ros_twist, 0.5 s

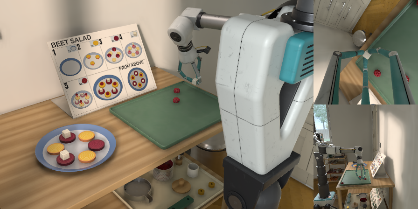R 642 -515 61, 9 -48 -87, -16 86 -49, 16, tips 0 -11 198, 15 7 199, -15 7 199. Base. Camera -251 497 686, 65 -58 -49, -65 -76 2

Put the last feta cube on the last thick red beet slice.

twist: {linear: {x: -0.023, y: 0.187, z: 0.047}, angular: {x: 0.02, y: 0.02, z: 0.38}}
gripper: {position: 0.002}
thumb: {thumb_x: 0.000, thumb_y: 0.000, thumb_z: 0.000}
index: {index_x: -0.002, index_y: 0.002, index_z: 0.000}
middle: {middle_x: 0.003, middle_y: 0.003, middle_z: 0.002}
cmd_vel: {linear: {x: 0.000, y: 0.000}, angular: {z: 0.000}}
